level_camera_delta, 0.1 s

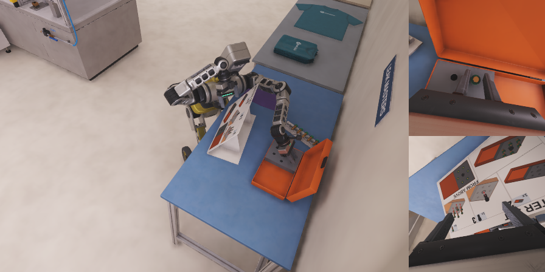R 193 945 1013, 31 90 -29, 68 0 73, 110. L 566 1152 780, 59 72 -35, -51 0 -86, 30. Base. Camera 1218, 4 78 62, 100 -6 0

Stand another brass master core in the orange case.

R500500500 L502476510501498504500 B500500500
